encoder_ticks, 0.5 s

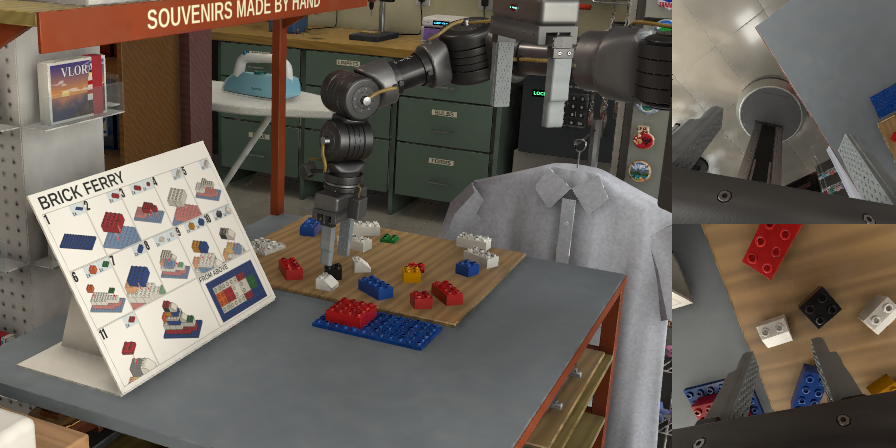R joints 88 68 -106 81 -70 -1 -30, 475 -594 72, 5 -4 -100, -73 -68 -1, 51. L joints 155 -7 -136 95 -25 60 -159, 457 5 447, 0 0 -100, 0 -100 0, 110. Torso joints 775. Base. Camera 992 965 639, -30 -91 -30, -95 30 3
3049,2823,844,2967,1249,2035,1710,51,3817,1969,503,3125,1760,2736,239,110,775,0,0,2048

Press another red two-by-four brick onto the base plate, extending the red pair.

3041,2770,834,2824,1248,2060,1871,51,3814,1969,503,3128,1761,2731,240,110,778,0,0,2048
